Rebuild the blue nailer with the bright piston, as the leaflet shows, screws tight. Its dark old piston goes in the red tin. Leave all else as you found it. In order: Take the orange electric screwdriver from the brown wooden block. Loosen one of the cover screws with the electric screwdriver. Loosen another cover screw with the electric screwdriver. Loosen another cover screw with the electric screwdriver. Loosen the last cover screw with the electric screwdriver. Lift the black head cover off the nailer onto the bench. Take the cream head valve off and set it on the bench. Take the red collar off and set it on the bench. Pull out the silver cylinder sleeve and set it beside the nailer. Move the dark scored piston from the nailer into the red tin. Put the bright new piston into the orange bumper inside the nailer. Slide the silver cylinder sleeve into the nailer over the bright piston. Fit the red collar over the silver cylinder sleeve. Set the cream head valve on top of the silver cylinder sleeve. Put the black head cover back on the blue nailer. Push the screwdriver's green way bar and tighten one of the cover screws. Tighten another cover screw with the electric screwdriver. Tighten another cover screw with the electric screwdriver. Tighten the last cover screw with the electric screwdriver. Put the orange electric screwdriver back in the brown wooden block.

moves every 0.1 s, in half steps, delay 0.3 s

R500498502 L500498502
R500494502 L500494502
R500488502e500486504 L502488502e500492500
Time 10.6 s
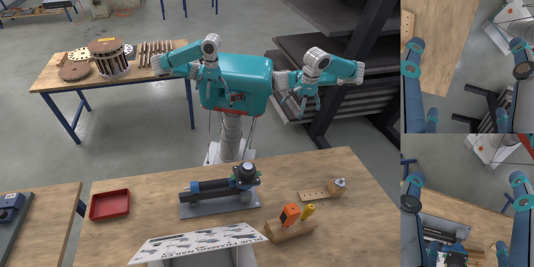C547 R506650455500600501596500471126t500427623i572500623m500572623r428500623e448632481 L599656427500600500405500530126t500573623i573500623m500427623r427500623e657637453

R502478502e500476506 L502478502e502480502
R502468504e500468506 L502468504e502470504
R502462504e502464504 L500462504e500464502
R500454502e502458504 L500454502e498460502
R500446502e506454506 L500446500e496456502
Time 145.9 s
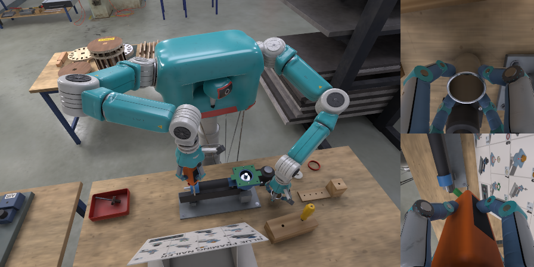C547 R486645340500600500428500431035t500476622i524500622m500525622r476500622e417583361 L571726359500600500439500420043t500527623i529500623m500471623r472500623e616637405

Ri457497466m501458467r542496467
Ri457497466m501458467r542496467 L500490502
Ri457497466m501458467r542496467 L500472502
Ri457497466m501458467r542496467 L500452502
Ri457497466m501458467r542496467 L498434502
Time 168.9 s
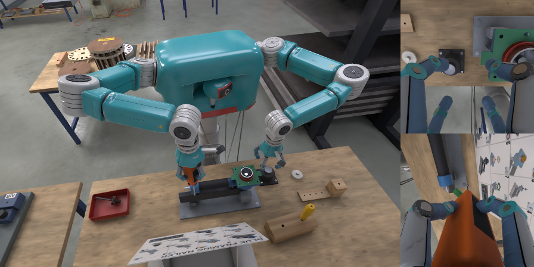C547 R486645340500600500428500431035t500476622i524500622m500525622r476500622e417584361 L566686377500600500439500421065t500539623i539500623m500461623r461500623e626613408

Ri457496466m501459468r542496467 L598530536e549494577
Ri457496466m501459468r542496467 L594538534e539496571
Ri457496466m501459468r542496467 L590548534e532504564
Ri457496466m501459468r542496467 L582560531e523510550
Ri457496466m501459468r542496467e502500500 L570574527e514524535
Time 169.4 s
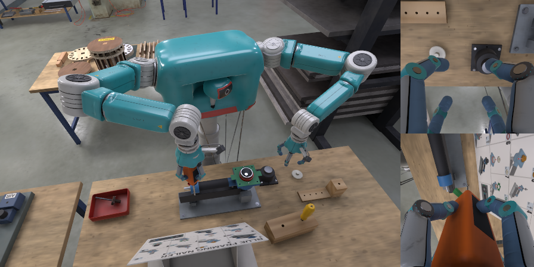C547 R486645340500600500428500431035t500476622i524500622m500525622r476500622e417583361 L590694385500600500439500421065t500539623i539500623m500461623r461500623e641613430

Ri457496466m501459468r542496467 L551586521
Ri457496466m501459468r542496467 L531594514500500498500
Ri457496466m501459468r542496467 L516590507
Ri457496466m501459468r542496467 L506574504
Ri457496466m501459468r542496467 L502546502
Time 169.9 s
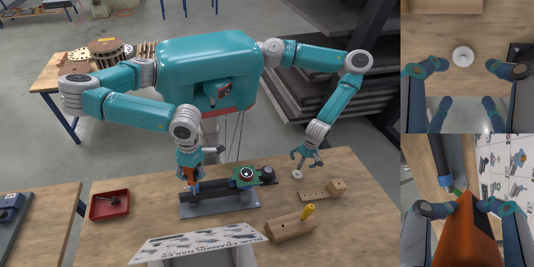C547 R486645340500600500428500431035t500476622i524500622m500525622r476500622e417583361 L607716391500600500439500421065t500539623i539500623m500461623r461500623e644621438

Ri457496466m501459468r542496467 L500518502
Ri457496466m501459468r542496467
Ri457496466m501459468r542496467
Ri457496466m501459468r542496467
Ri457496466m501459468r542496467 L498504502t500498500i497500500m500503500r503500500
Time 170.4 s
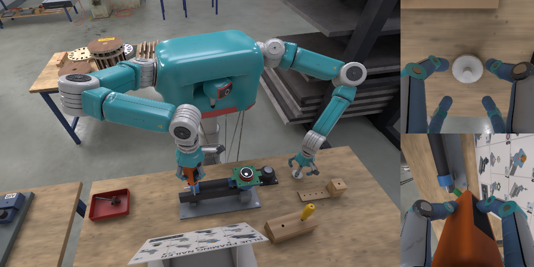C547 R486645340500600500428500431035t500476622i524500622m500525622r476500622e417583361 L607728392500600500439500421065t500539623i539500623m500461623r461500623e643628436

Ri457496466m501459468r542496467 L498518502t500494499i491500499m500509499r509500499
Ri457496466m501459468r542496467 L500528502t500498500i497500500m500503500r503500500
Ri457496466m501459468r542496467 L500528500i501500500m500499500r499500500
Ri457496466m501459468r542496467 L500528502t500502501r497500501
Ri457496466m501459468r542496467 L500526502500502500500
Ri457496466m501459468r542496467 L500516502
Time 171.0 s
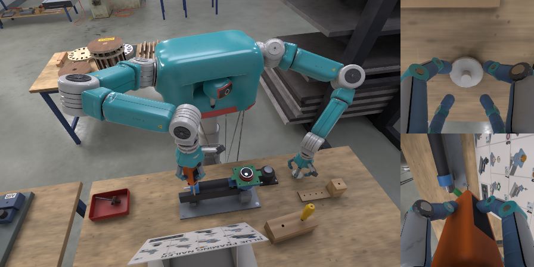C547 R486645340500600500428500431035t500476622i524500622m500525622r476500622e417583361 L607733391500600500439500420057t500536623i534500623m500465623r466500622e641632435

Ri457496466m501459468r542496467 L500506502500500500500
Ri457496466m501459468r542496467
Ri457496466m501459468r542496467
Ri457496466m501459468r542496467 L500496502
Ri457496466m501459468r542496467 Lt500495500i495500500m500504500r505500500
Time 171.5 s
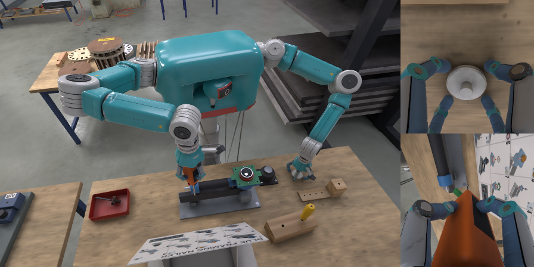C547 R486645340500600500428500431035t500476622i524500622m500525622r476500622e417583361 L607738391500600500439500421061t500537623i537500623m500463623r463500623e640635434

Ri457496466m501459468r542496467
Ri457496466m501459468r542496467 Lt500495500m500504500r505500500
Ri457496466m501459468r542496467 Lt500495500i496500500m500504500r505500500
Ri457496466m501459468r542496467 Lt500495500i496500500m500504500r505500500
Ri457496466m501459468r542496467 Lt500494500i496500500m500504500r505500500
Ri457496466m501459468r542496467 Lt500497499i496500499r505500499
Ri457496466m501459468r542496467 Lt500493497i490500497m500510497r511500496
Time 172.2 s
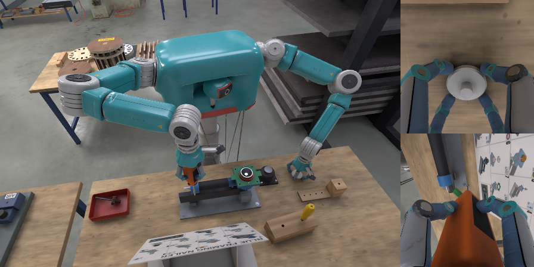C547 R486645340500600500428500431035t500476622i524500622m500525622r476500622e417583361 L607738391500600500439500421048t500530624i531500623m500468623r469500624e640635434

Ri457496466m501459468r542496467 Lt500488495i483500494m500517494r517500493
Ri457496466m501459468r542496467 Li483500494r517500493
Ri457496466m501459468r542496467 Lr516500494
Ri457496466m501459468r542496467
Ri457496466m501459468r542496467
Ri457496466m501459468r542496467
Ri457496466m501459468r542496467
Ri457496466m501459468r542496467 L500486502
Ri457496466m501459468r542496467 L500468502e506476500
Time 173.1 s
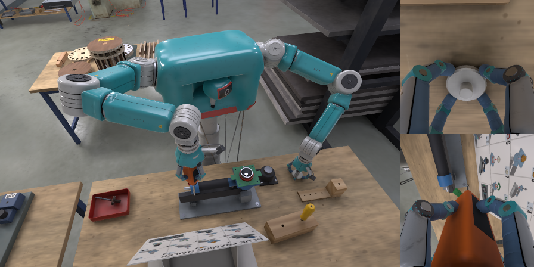C547 R486645340500600500428500431035t500476622i524500622m500525622r476500622e417583361 L607738391500600500439500421046t500529623i530500623m500469622r471500623e640635434

Ri457496466m501459468r542496467 L498448500
Ri457496466m501459468r542496467 L494434500
Ri457496466m501459468r542496467 L486422497
Ri457496466m501459468r542496467 L474410492
Ri457496466m501459468r542496467 L461408487
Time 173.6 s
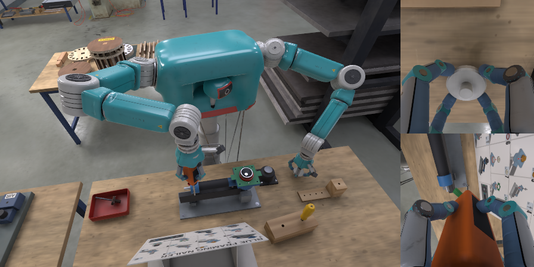C547 R486645340499600500428500431035t500476622i524500622m500525622r476500622e417583361 L606726391500600500439500421046t500529623i530500623m500469622r471500623e642628435

Ri457496466m501459468r542496467 L447414482
Ri457496466m501459468r542496467 L435424478e485472461
Ri457496466m501459468r542496467 L425432475
Ri457496466m501459468r542496467 L420440473
Ri457496466m501459468r542496467 L416446472500498502500
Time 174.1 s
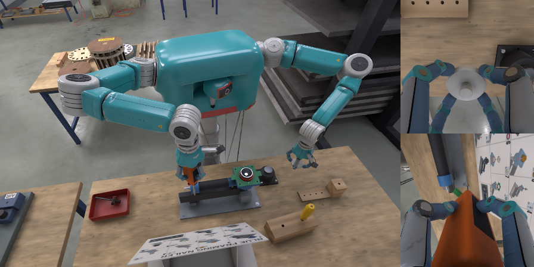C547 R486645340499600500428500431035t500476622i524500622m500525622r476500622e417583361 L595705387501600500439500421046t500529623i530500623m500469622r471500623e642618431

Ri457496466m501459468r542496467 L414450472
Ri457496466m501459468r542496467 L412452472500500500500
Ri457496466m501459468r542496467 L412452472e444490432
Ri457496466m501459468r542496467 L412452472e442486436
Ri457496466m501459468r542496467 L412452472e438486440
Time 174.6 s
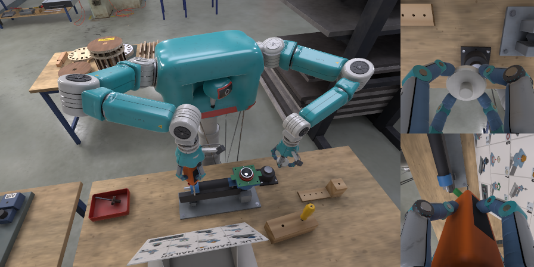C547 R486645340499600500428500431035t500476622i524500622m500525622r476500622e417583361 L572691380500600500439500421046t500529623i530500623m500469622r471500623e632616415

Ri457496466m501459468r542496467 L414452472e434486444
Ri457496466m501459468r542496467 L414458472e429488447
Ri457496466m501459468r542496467 L414468472e427490453
Ri457496466m501459468r542496467 L427490477
Ri457496466m501459468r542496467 L449518485
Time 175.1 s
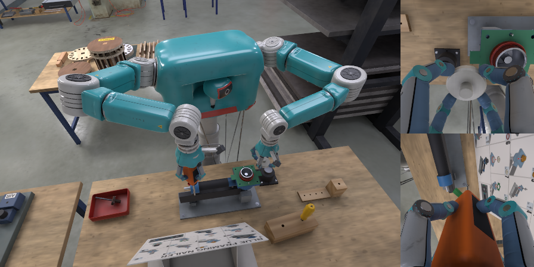C547 R486645340499600500428500431035t500476622i524500622m500525622r476500622e417583361 L548679372500600501439501421046t500529623i530500623m500469622r471500623e614612398

Ri457496466m501459468r542496467 L472534492
Ri457496466m501459468r542496467 L490536499
Ri457496466m501459468r542496467 L498524502
Ri457496466m501459468r542496467 L500508502
Ri457496466m501459468r542496467 L500498502498500500500
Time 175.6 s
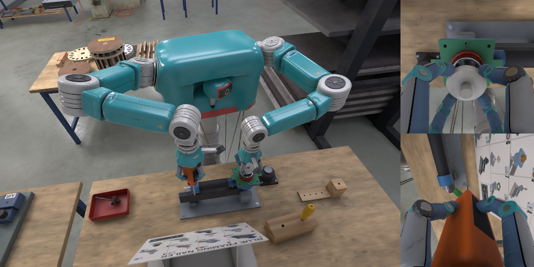C547 R486645340499600500428500431035t500476622i524500622m500525622r476500622e417583361 L536684367500600501439501421046t500529623i530500623m500469622r471500623e602616392

Ri457496466m501459468r542496467
Ri457496466m501459468r542496467
Ri457496466m501459468r542496467
Ri457496466m501459468r542496467
Ri457496466m501459468r542496467 L500498502
Ri457496466m501459468r542496467 L502500502i483499494m501516495r516499495
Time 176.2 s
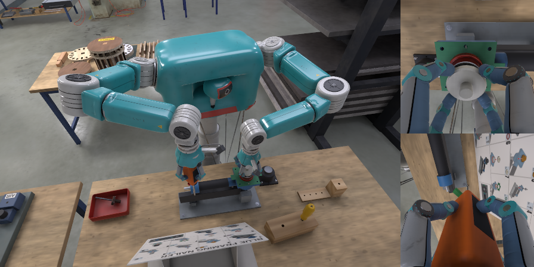C547 R486645340500600500428500431035t500476622i524500622m500525622r476500622e417583361 L536685367500600500439500421046t500529623i530500623m500469622r471500623e602616392

Ri457496466m501459468r542496467 L502504504i483499494m501516495r516499495
Ri457496466m501459468r542496467 L500506504i483499494m501516495r516499495
Ri457496466m501459468r542496467 L500506502i484499494m501516494r516499494
Ri457496466m501459468r542496467 L500506502i484499494m501516494r516499494
Ri457496466m501459468r542496467 L500508502i484499494m501516494r516499494
Ri457496466m501459468r542496467 L500506502i484499495m501516495r516499495
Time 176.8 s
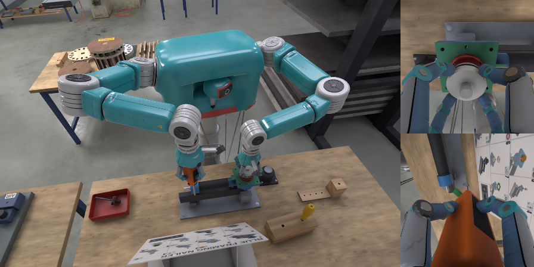C547 R486645340500600500428500431035t500476622i524500622m500525622r476500622e417583361 L536687367500600500439500421046t500529623i530500623m500469622r471500623e602617392

Ri457496466m501459468r542496467 L500502502i484499495m501516495r516499495
Ri457496466m501459468r542496467 Li484499495m501516495r516499495
Ri457496466m501459468r542496467 Li484499495m501516495r516499495
Ri457496466m501459468r542496467 Li484499494m501516495r516499494
Ri457496466m501459468r542496467 Lt500492497i488499496m501512496r512499496
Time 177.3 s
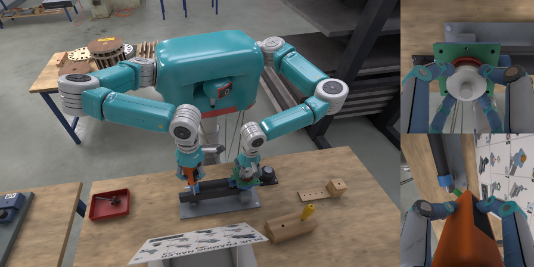C547 R486645340500600500428500431035t500476622i524500622m500525622r476500622e417583361 L536688367500600500439500421046t500529623i530500622m500469622r471500623e602618392

Ri457496466m501459468r542496467 Lt500497499i496500499m500504499r504500499
Ri457496466m501459468r542496467 Lt500501500i501500500m500499500r499500500
Ri457496466m501459468r542496467 Lt500502500i502500500m500498500r498500500
Ri457496466m501459468r542496467 Lt500503500i503500500m500497500r497500500
Ri457496466m501459468r542496467 Lt500504500i504500500m500496500r496500500
Ri457496466m501459468r542496467 Lt500512500i512500500m500488500r488500500
Ri457496466m501459468r542496467 Lt500516500i514500500m500485500r484500500
Ri457496466m501459468r542496467 Li512500500m500489500r487500500
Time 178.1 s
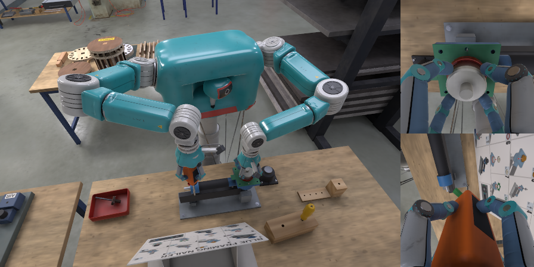C547 R486645340500600500428500431035t500476622i524500622m500525622r476500622e417583361 L536689367500600500439500421054t500533623i534500623m500465622r467500623e602619392

Ri457496466m501459468r542496467 Lm500494500
Ri457496466m501459468r542496467
Ri457496466m501459468r542496467
Ri457496466m501459468r542496467 L500492504
Ri457496466m501459468r542496467 L500466502
Ri457496466m501459468r542496467 L502438504
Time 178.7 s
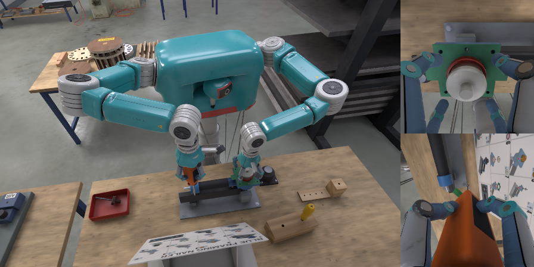C547 R486645340500600500428500431035t500476622i524500622m500525622r476500622e417583361 L536689367500600500439500421083t500548623i548500623m500452623r452500623e602619392

Ri457496466m501459468r542496467 L517424515
Ri457496466m501459468r542496467 L538424531
Ri457496466m501459468r542496467 L563458548
Ri457496466m501459468r542496467 L580496561
Ri457496466m501459468r542496467 L586522564
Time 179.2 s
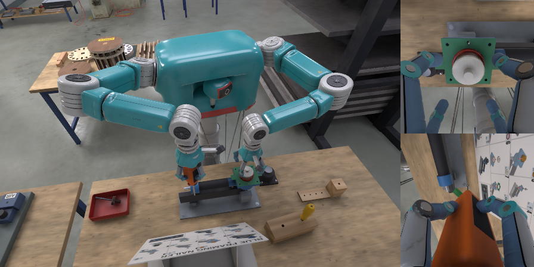C547 R485645340500600500428500431035t500476622i524500622m500525622r476500622e417583361 L539676369500600500439500421083t500549623i548500623m500452623r451500623e608610395

Ri457496466m501459468r542496467 L582536562
Ri457496466m501459468r542496467 L572556557
Ri457496466m501459468r542496467 L561572548
Ri457496466m501459468r542496467 L546588535e530542536
Ri457496466m501459468r542496467 L530598524
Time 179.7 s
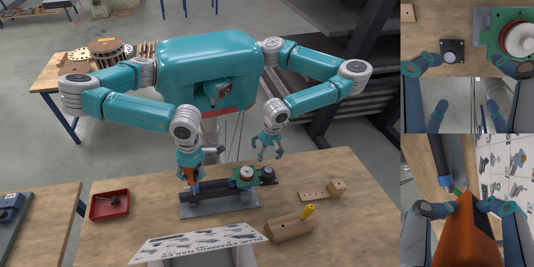C547 R486645340500600500428500431035t500476622i524500622m500525622r476500622e417583361 L560679385500600499439500421083t500549623i548500623m500452623r451500623e629612411

Ri457496466m501459468r542496467 L515602513
Ri457496466m501459468r542496467 L506600506
Ri457496466m501459468r542496467 L502586504
Ri457496466m501459468r542496467 L500564502
Ri457496466m501459468r542496467 L500534502
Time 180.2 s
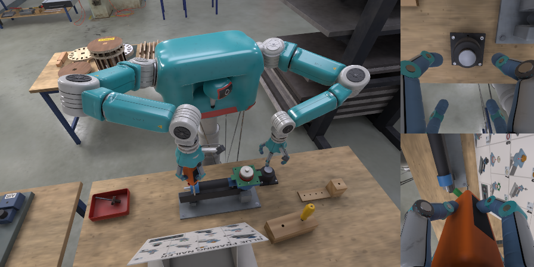C547 R486645340500600500428500431035t500476622i524500622m500525622r476500622e417584361 L570708391500600500439500421083t500549623i548500623m500452623r451500623e632627417

Ri457496466m501459468r542496467
Ri457496466m501459468r542496467
Ri457496466m501459468r542496467
Ri457496466m501459468r542496467 L498500500t500499500i499500500m500501500r501500500
Ri457496466m501459468r542496467 L498514500500502500500t500495500i493500500m500507500r507500500
